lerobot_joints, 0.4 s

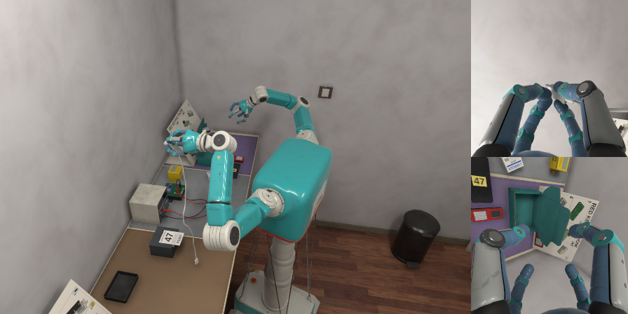R joints 64 81 -29 121 80 -84 72, 483 -315 390, 66 12 -74, 73 -33 60, 69, tips 0 -42 123, 41 0 123, 0 41 123, -41 0 123. L joints 118 110 -48 120 86 -85 93, 344 414 672, 97 12 -22, -6 -73 -68, 7, tips 0 16 122, 6 0 118, 0 -4 117, -18 0 122. Torso joints 518. Base. Camera -324 1164 1319, 38 -71 -59, -87 -49 2
{"right_j1.pos": 64.5, "right_j2.pos": 80.9, "right_j3.pos": -28.6, "right_j4.pos": 120.8, "right_j5.pos": 79.9, "right_j6.pos": -84.0, "right_j7.pos": 72.1, "right_grip.pos": 55, "right_thumb_x.pos": 0.0, "right_thumb_y.pos": -41.5, "right_thumb_z.pos": 123.2, "right_index_x.pos": 41.2, "right_index_y.pos": 0.0, "right_index_z.pos": 122.9, "right_middle_x.pos": 0.0, "right_middle_y.pos": 41.0, "right_middle_z.pos": 122.9, "right_ring_x.pos": -40.9, "right_ring_y.pos": 0.0, "right_ring_z.pos": 123.0, "left_j1.pos": 118.1, "left_j2.pos": 109.7, "left_j3.pos": -48.4, "left_j4.pos": 119.9, "left_j5.pos": 85.5, "left_j6.pos": -85.0, "left_j7.pos": 92.6, "left_grip.pos": 5, "left_thumb_x.pos": 0.0, "left_thumb_y.pos": 16.0, "left_thumb_z.pos": 122.3, "left_index_x.pos": 5.9, "left_index_y.pos": 0.0, "left_index_z.pos": 117.6, "left_middle_x.pos": 0.0, "left_middle_y.pos": -4.2, "left_middle_z.pos": 117.0, "left_ring_x.pos": -17.7, "left_ring_y.pos": 0.0, "left_ring_z.pos": 122.2, "t1.pos": 518.4, "forward.pos": 0.0, "left.pos": 0.0, "turn_left.pos": 0.0}

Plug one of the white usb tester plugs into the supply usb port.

{"right_j1.pos": 64.4, "right_j2.pos": 80.9, "right_j3.pos": -28.6, "right_j4.pos": 120.8, "right_j5.pos": 79.9, "right_j6.pos": -83.9, "right_j7.pos": 72.1, "right_grip.pos": 55, "right_thumb_x.pos": 0.0, "right_thumb_y.pos": -42.0, "right_thumb_z.pos": 123.1, "right_index_x.pos": 41.7, "right_index_y.pos": 0.0, "right_index_z.pos": 122.6, "right_middle_x.pos": 0.0, "right_middle_y.pos": 41.5, "right_middle_z.pos": 122.7, "right_ring_x.pos": -41.3, "right_ring_y.pos": 0.0, "right_ring_z.pos": 123.1, "left_j1.pos": 118.1, "left_j2.pos": 109.6, "left_j3.pos": -48.4, "left_j4.pos": 119.9, "left_j5.pos": 85.5, "left_j6.pos": -85.0, "left_j7.pos": 92.6, "left_grip.pos": 0, "left_thumb_x.pos": -2.0, "left_thumb_y.pos": 0.0, "left_thumb_z.pos": 113.3, "left_index_x.pos": -11.5, "left_index_y.pos": 0.0, "left_index_z.pos": 103.9, "left_middle_x.pos": 0.0, "left_middle_y.pos": 12.3, "left_middle_z.pos": 105.2, "left_ring_x.pos": 12.3, "left_ring_y.pos": -7.0, "left_ring_z.pos": 101.2, "t1.pos": 518.4, "forward.pos": 0.0, "left.pos": 0.0, "turn_left.pos": 0.0}
